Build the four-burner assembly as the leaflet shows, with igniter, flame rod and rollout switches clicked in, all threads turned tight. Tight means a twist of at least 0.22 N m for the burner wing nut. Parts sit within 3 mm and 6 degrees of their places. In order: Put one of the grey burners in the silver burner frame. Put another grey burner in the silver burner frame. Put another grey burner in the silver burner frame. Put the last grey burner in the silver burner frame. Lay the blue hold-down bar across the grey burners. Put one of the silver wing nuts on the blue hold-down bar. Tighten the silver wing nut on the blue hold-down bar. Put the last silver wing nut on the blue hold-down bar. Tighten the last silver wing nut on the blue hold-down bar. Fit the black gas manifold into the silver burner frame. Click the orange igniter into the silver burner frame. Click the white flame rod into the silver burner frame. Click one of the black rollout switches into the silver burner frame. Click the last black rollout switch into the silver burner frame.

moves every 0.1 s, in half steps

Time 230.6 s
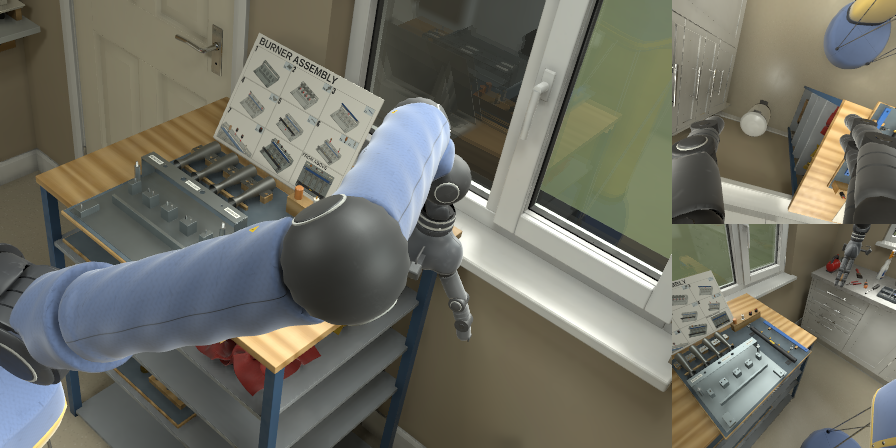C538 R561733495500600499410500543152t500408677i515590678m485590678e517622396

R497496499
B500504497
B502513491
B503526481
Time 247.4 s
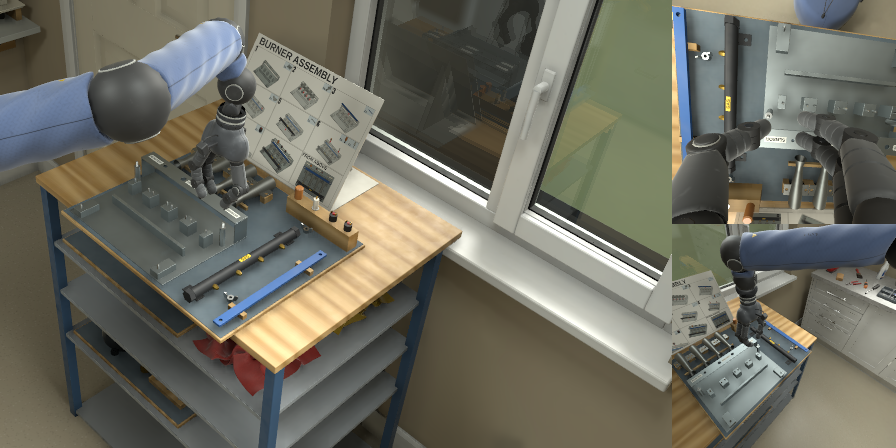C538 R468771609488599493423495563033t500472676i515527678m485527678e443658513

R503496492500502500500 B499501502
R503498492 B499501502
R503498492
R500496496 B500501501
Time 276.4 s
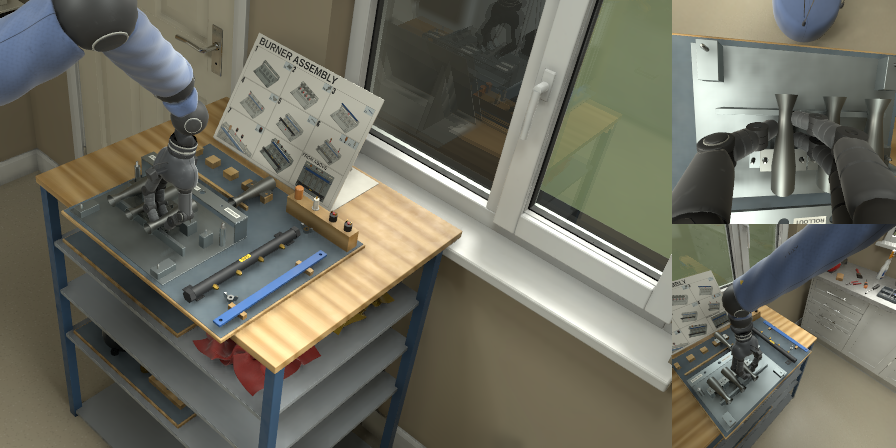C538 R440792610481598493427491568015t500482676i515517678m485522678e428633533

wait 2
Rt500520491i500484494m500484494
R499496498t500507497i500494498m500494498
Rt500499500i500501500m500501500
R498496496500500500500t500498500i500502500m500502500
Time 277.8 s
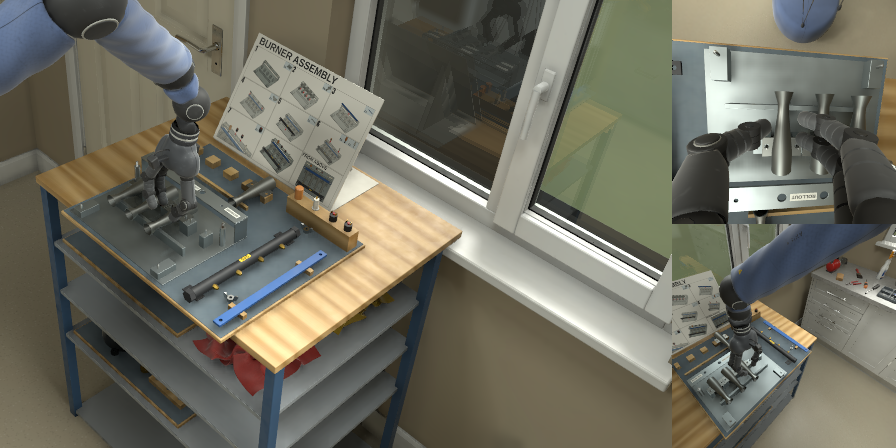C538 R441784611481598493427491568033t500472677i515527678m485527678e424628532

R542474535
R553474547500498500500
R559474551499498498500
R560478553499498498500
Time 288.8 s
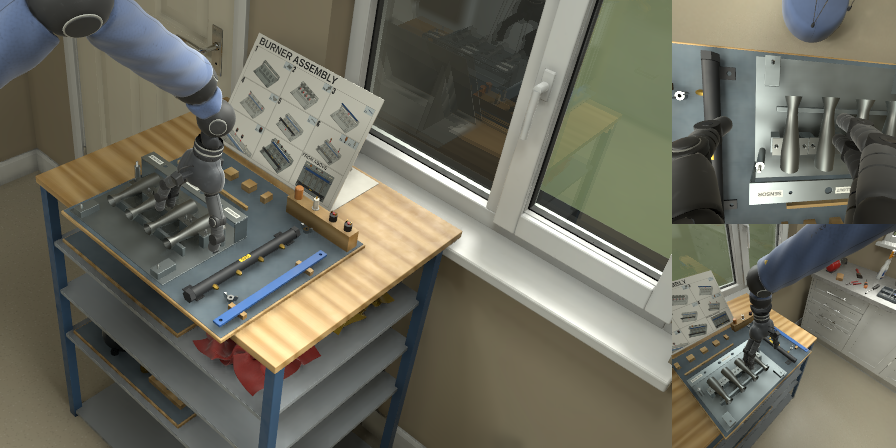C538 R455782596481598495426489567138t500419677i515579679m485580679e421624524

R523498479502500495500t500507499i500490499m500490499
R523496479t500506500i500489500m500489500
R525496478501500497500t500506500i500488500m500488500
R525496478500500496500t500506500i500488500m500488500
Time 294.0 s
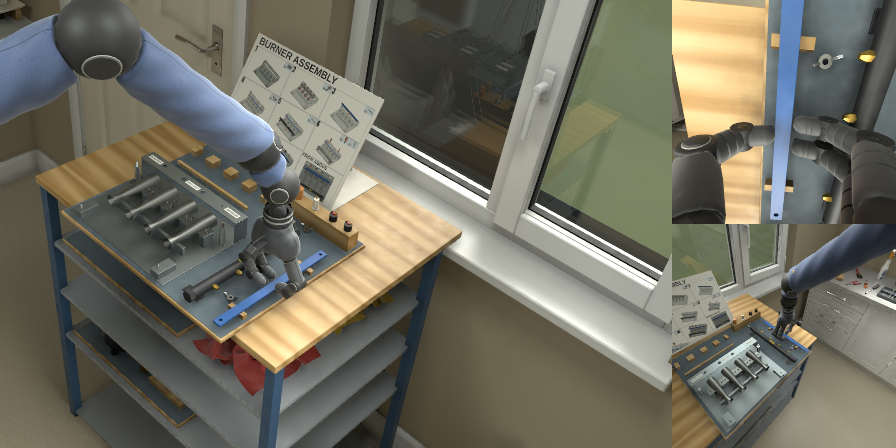C538 R503799571501600499424502564018t500479657i515520659m485520659e431637520

Rt500502499i500497499m500497499
Rt500503501i500497501m500497501
R499496498t500503501i500496501
Rt500503501i500497501m500497501
Rt500498501i500501501m500496501
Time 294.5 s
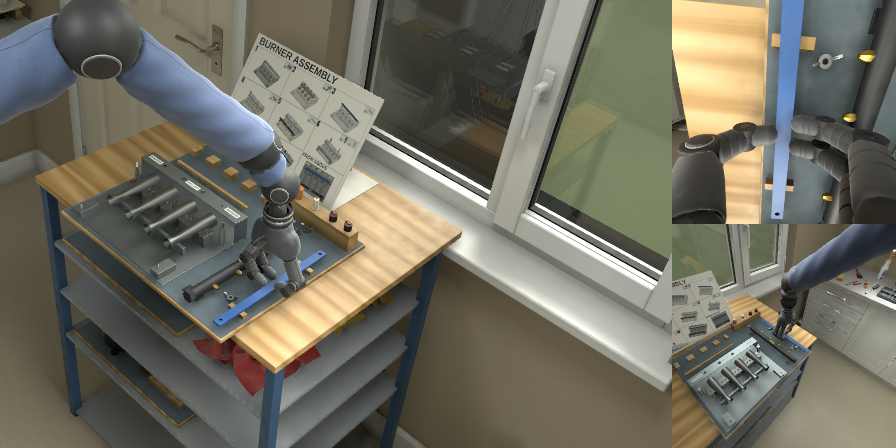C538 R503799571501600499424502564014t500481658i515517660m485517659e431637520

Rt500500499i500499500m500500501
Rt500503498i500498499m500499499
hold
Ri500497499m500499499
Rt500503499m500498499
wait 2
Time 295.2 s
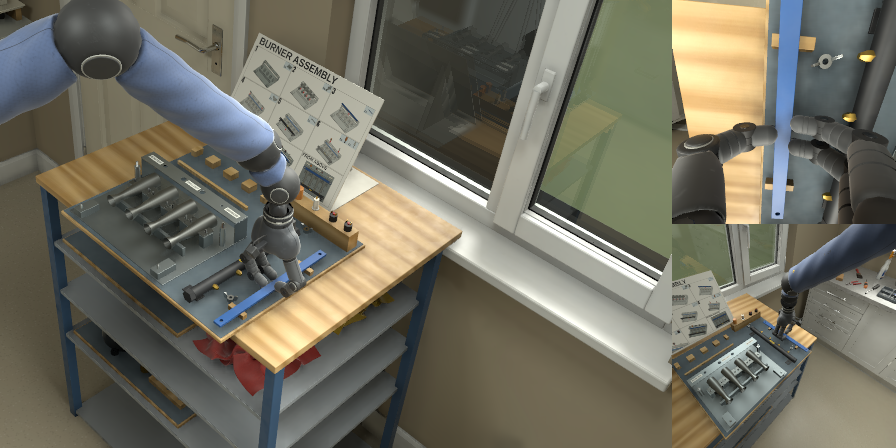C538 R503799571501600499424502564013t500481658i515516660m485516659e431637520

R497490499
R496482500500498500500
R489470505500492500500
R479460515500486500500t500504498i500497499m500497499
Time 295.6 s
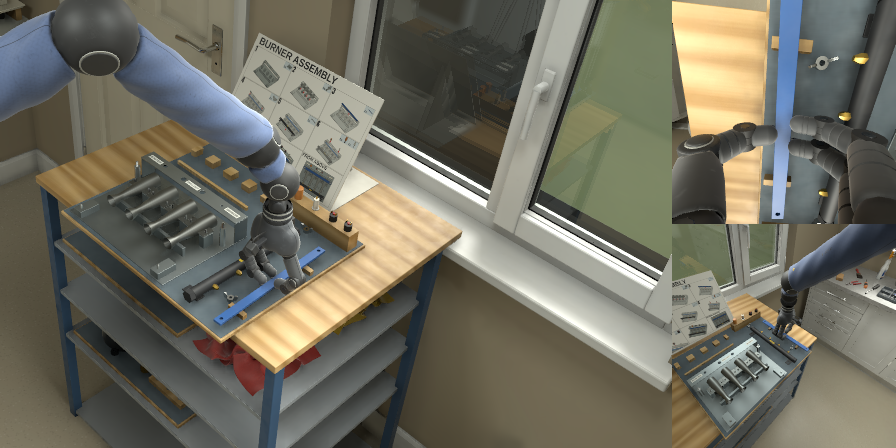C538 R502796572501600499422502563013t500481658i515516660m485516660e430635520

R459456534500472500500e480474528
R443456551500460500500t500505498m500496499e475468539
R432456561501452502500t500506497i500496498m500496498
R427456564501448502500i500495498m500495498
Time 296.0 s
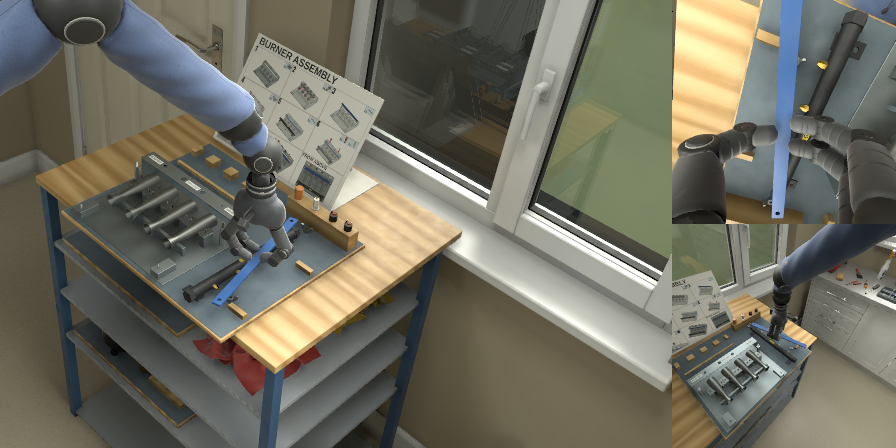C538 R491787582501600499408502540013t500481659i515516660m485516660e423625525

R427462564501446502500t500507496i500494497
R426466566501446502500
R426478566499446503500t500508496m500494497
R424486567501444502500
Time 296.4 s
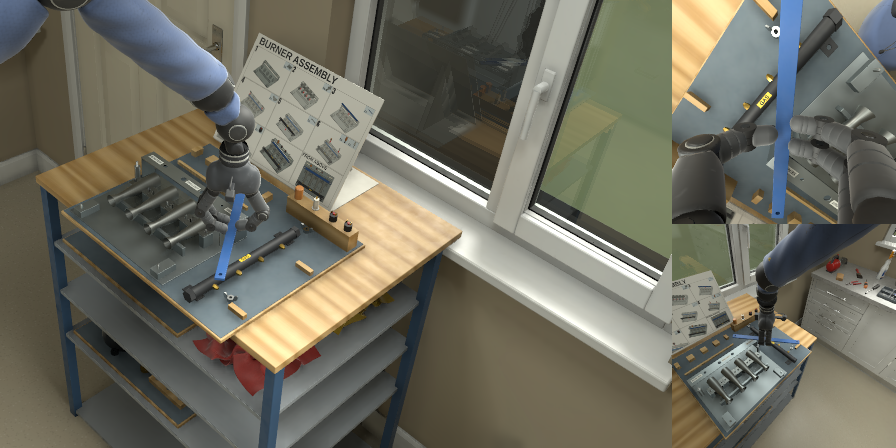C538 R476781596501600499400501500012t500481659i515516660m485516660e415618535

R426494566501446502500t500509495i500493496m500493496e480490557
R424494567501446502500e477492561
R422496568501444502500e492504542
R424496567503444501500e519522506
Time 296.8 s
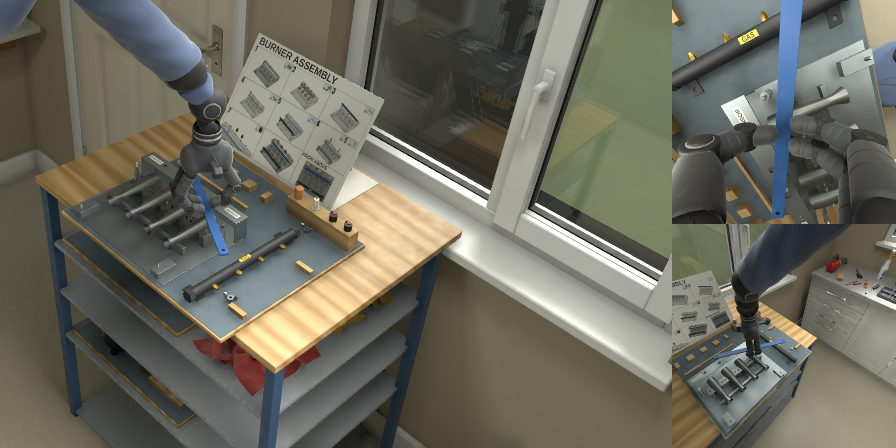C538 R460781612500600499408500460012t500481659i515516660m485516660e410615545

R427496564503446501500e528526502
R433496558503450501500e522526513
R444496548501460502500e522526513
R457498535501472502500e516524514
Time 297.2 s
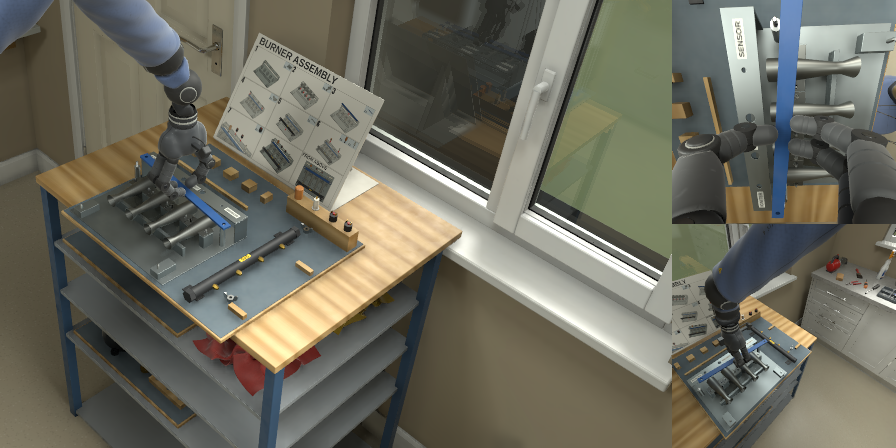C538 R447781625500600500429500430012t500481659i515516660m485516660e413618546

R476506519501484502500e511518517
R487512506e513520516
R496508500
R499500498502500499500
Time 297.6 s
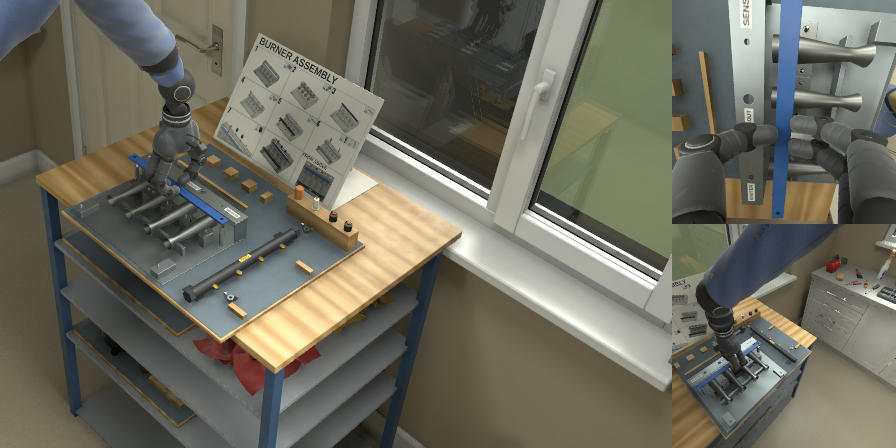C538 R443783628499600500434499425012t500481659i515516660m485516660e414620548

hold
R496496497
hold
hold
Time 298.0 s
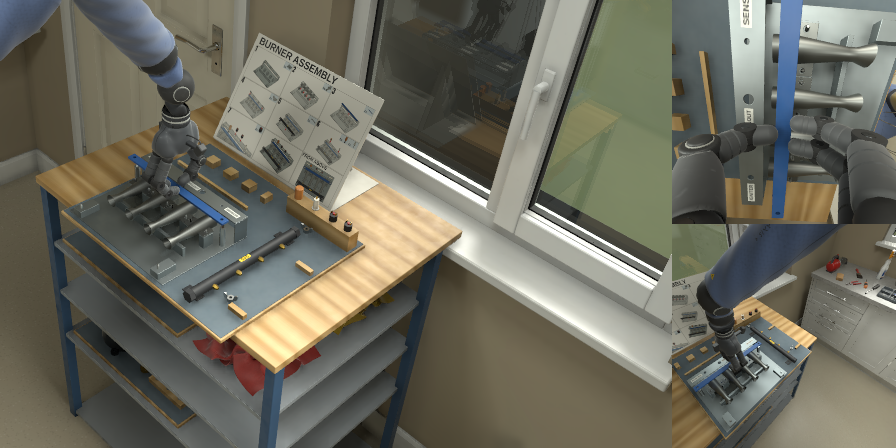C538 R443784628499600501434500425012t500481659i515516660m485516660e414620548

Rt500510494i500492496m500492496
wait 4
R498494496
hold
hold
hold
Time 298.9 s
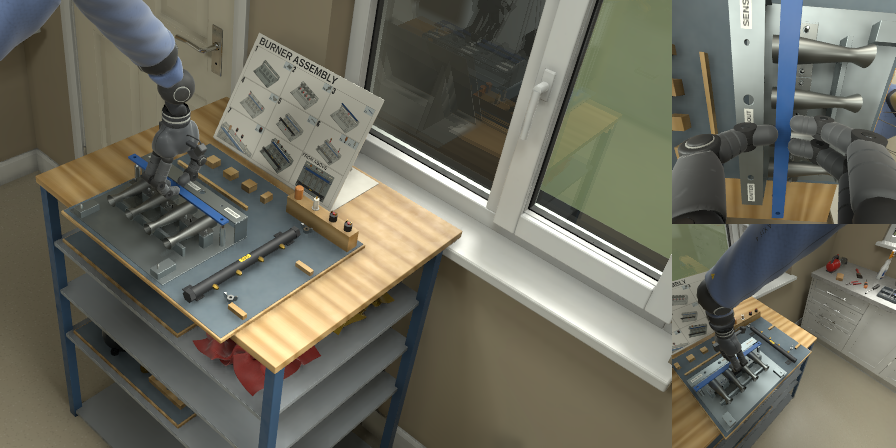C538 R443783628499600501434500425012t500481659i515516660m485516660e414620547

R504502500498500501500
R507508501
R504510500
R502508499
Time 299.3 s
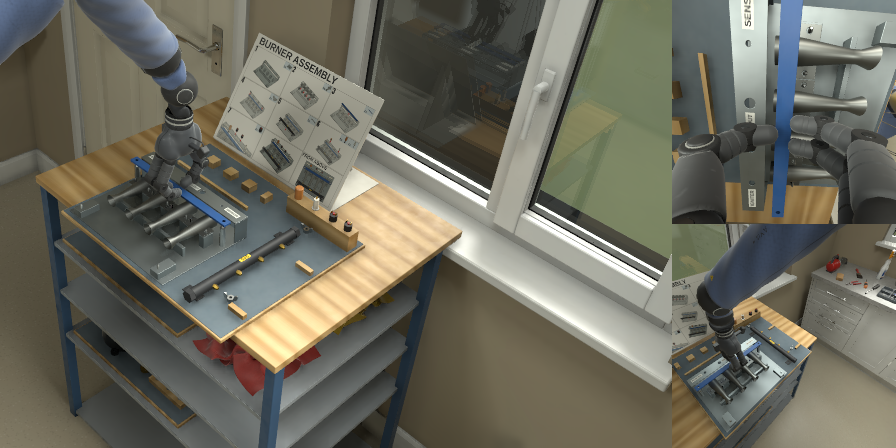C538 R445785628499600500434499425012t500481659i515516660m485516660e415621549

R499508498
R499512498
hold
hold
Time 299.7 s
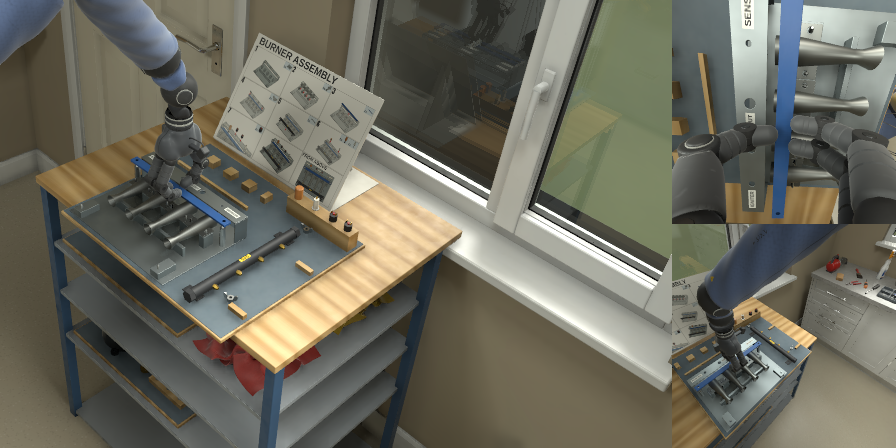C538 R445785628499600500434499425013t500481658i515517660m485517660e416622550

hold
R499500498
R498490496
R498484496
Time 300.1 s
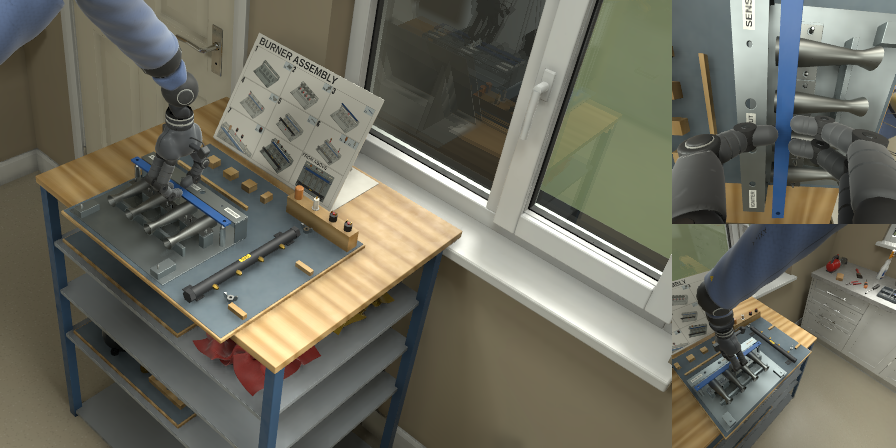C538 R445785628499600500434499425013t500481658i515516660m485516660e415622549

R496478497
hold
hold
hold
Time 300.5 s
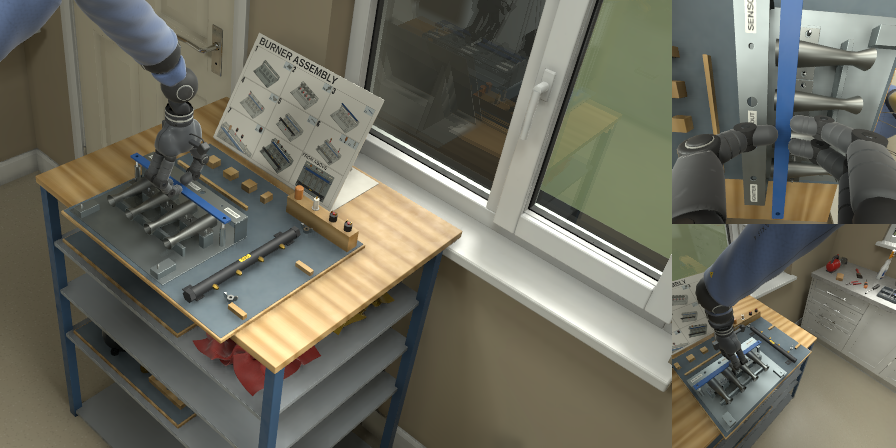C538 R445783628499600500434499425013t500481659i515516660m485516660e414620548

hold
R499496498i500493497
hold
hold
